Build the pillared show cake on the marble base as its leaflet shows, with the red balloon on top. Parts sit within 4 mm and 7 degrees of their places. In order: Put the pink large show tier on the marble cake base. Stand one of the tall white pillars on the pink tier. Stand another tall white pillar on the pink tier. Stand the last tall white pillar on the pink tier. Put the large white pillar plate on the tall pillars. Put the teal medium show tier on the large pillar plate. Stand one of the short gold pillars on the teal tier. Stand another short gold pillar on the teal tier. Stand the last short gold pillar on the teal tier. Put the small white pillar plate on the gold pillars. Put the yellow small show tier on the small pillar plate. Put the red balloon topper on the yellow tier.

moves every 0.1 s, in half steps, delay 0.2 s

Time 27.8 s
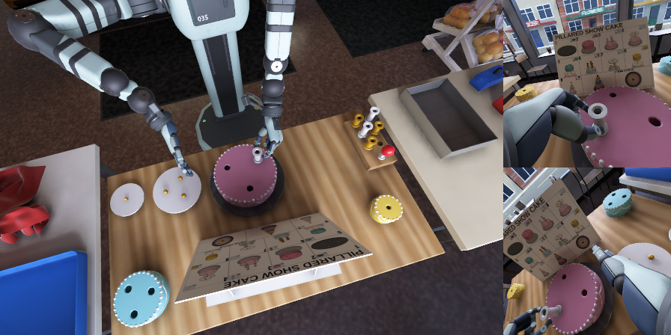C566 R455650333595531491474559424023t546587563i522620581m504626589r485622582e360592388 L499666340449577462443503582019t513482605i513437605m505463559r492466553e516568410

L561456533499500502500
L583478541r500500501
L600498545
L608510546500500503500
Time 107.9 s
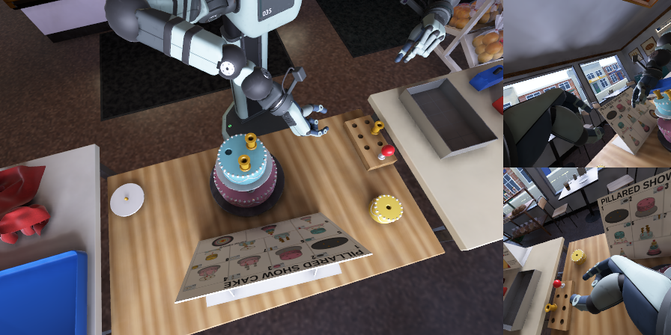C566 R545632342585540535513549414020t513517604i513562605m505536563r492534556e440576369 L588609371442564449508566574021t513484604i513438605m505463562r492466555e617572477

R583568541475488502500
R583566541475488502500
R584568539475488502500
R583568538475490502500
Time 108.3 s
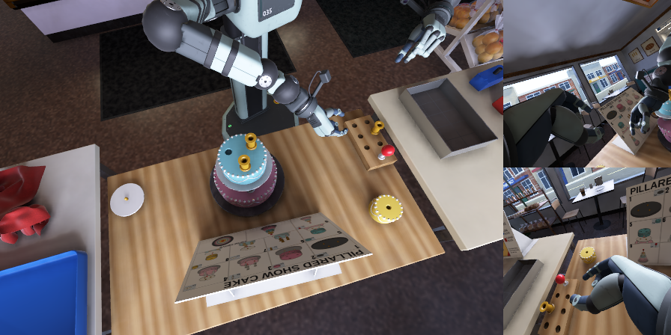C566 R560645349581546535519535408020t513517604i513562605m505536563r492534556e455579365 L588609371442564449508566574021t513484604i513438605m505463562r492466555e617572477

R582568540475490502500
R582568540473488504500
R582568540475488502500e597562519
R576564537476490501500
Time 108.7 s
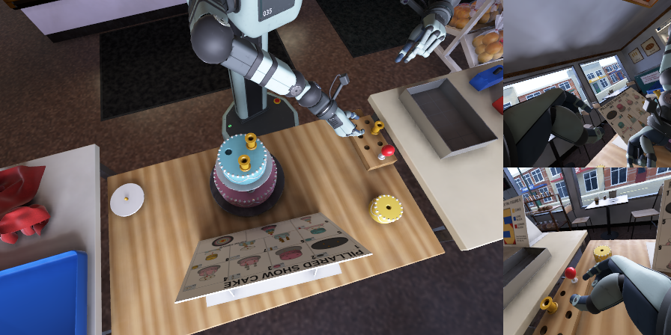C566 R580662358577555532528516405020t513517604i513562605m505536563r492534556e483589365 L588609371442564449508566574021t513484604i513438605m505463562r492466555e617572477

R562552531480492502500
R542534522486494501500
R519516511
R503506503497500500500
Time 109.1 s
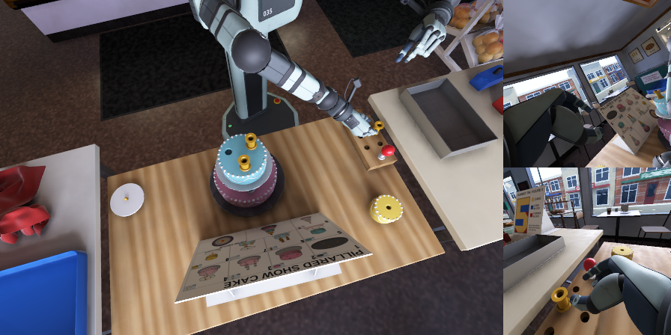C566 R595675365574561528534502406020t513517604i513562605m505536563r492534556e498600370 L588609371442564449508566574021t513484604i513438605m505463562r492466555e617572477

hold
R497498500
R500500503
R510514513
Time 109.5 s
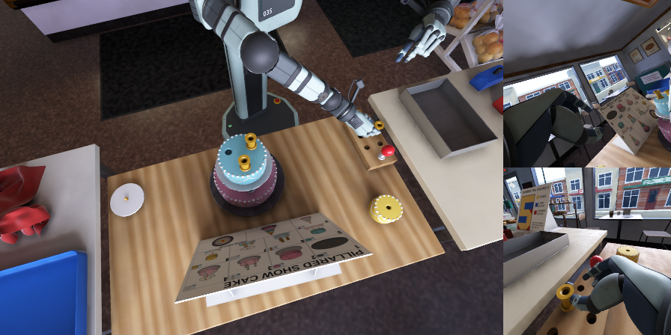C566 R597676366573562528535500406020t513517604i513562605m505536563r492534556e499600370 L588609371442564449508566574021t513484604i513438605m505463562r492466555e617572477

R519530521498498499500
R528540523
R528538516t500501500i500498500
R518526510t500505500i500495500
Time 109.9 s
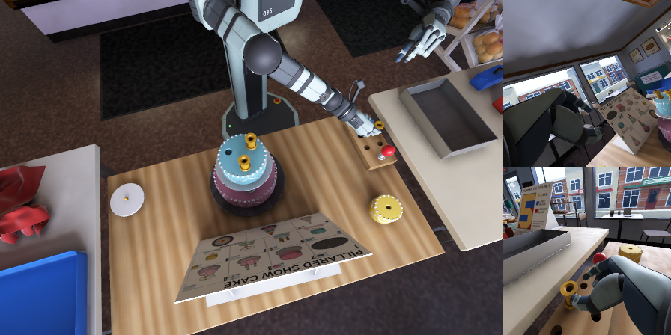C566 R600680369574562528536500407020t513517604i513562605m505536563r492534556e503606373 L588609371442564449508566574021t513484604i513438605m505463562r492466555e617572477

R506512505i499495500
Ri500495500
R497498500t500503500i500495500
Rt500503500i500495500
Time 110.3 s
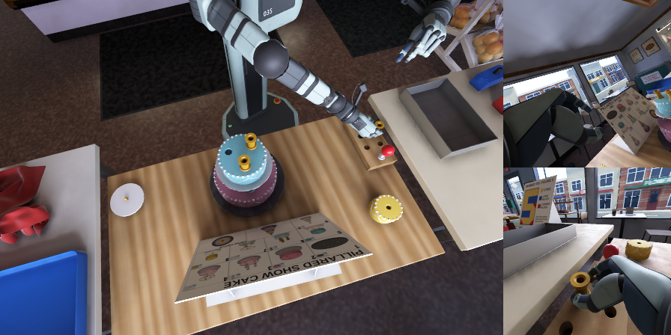C566 R604685370574562528536500407013t513521604i513558605m505536563r492534556e506610375 L588609371442564449508566574021t513484604i513438605m505463562r492466555e617572477

Rt500503500i500494500
Rt500499500i500498499
Rt500504499i501494498m500500499r500500499
Rt500510498i501491497m500500497r500500498
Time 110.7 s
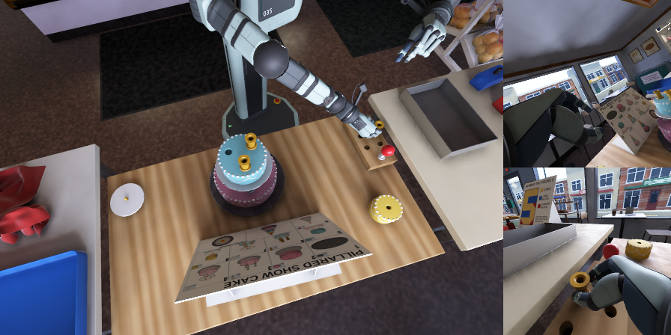C566 R604685370574562528536500407010t513522604i513553606m505536563r492534556e506610375 L588609371442564449508566574021t513484604i513438605m505463562r492466555e617572477

Rt501514496i502489496r500500497
Rm500500497
Ri502488496m500500497r500500498
Rr500500498
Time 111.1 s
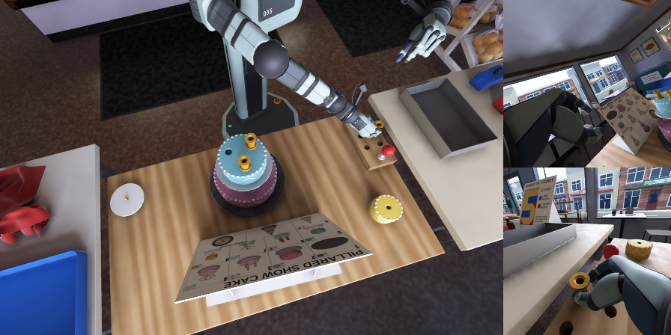C566 R604685370574562528536500407008t513523604i513552605m505536561r492534554e506610375 L588609371442564449508566574021t513484604i513438605m505463562r492466555e617572477

R496498499m500500497r500500498
hold
Rm500500497r500500498
hold
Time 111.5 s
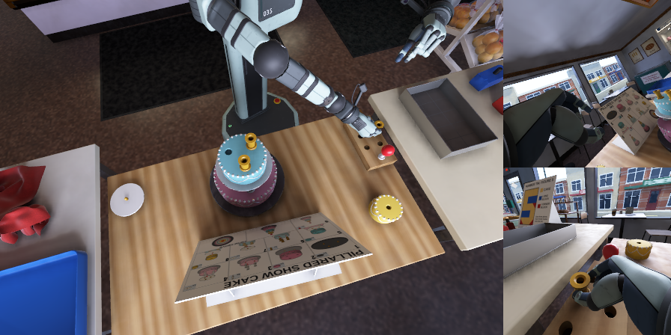C566 R603685370574562528536500407008t513524604i513552605m505537556r492534551e506609375 L588609371442564449508566574021t513484604i513438605m505463562r492466555e617572477

hold
R496468502t501510498i501489497m500501498r500501498
R494440500t501509498i501491497
R484420494t501508498i501491498
R468416489500502500500i501492498r500501499
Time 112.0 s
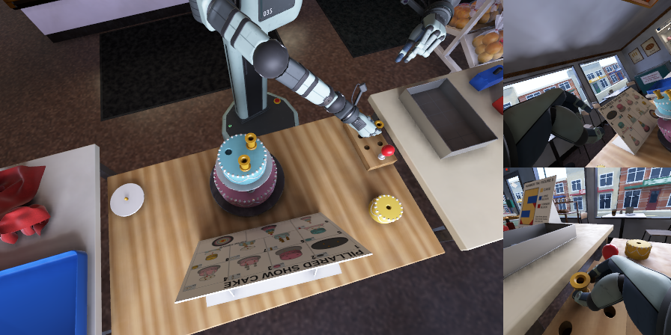C566 R603681370574562528536499407009t513523604i513552605m505537553r492534548e505605374 L588609371442564449508566574021t513484604i513438605m505463562r492466555e617572477

R443418478t501508498i501493498
R422428468500502500500r500501500
R412432462501504498500
R410434461501504498500t501507498e407448477
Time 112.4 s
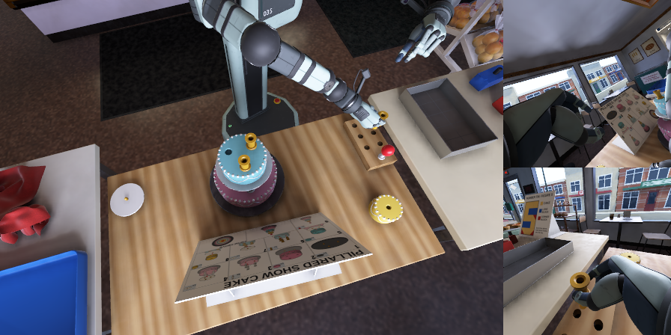C566 R595665366574562527534499406009t513523604i513552605m505537553r492535547e493590369 L588609371442564449508566574021t513484604i513438605m505463562r492466555e617572477

R410434461500504500500m500500501e402452483
R409432463500504500500
R409432463502504501500
R409434463
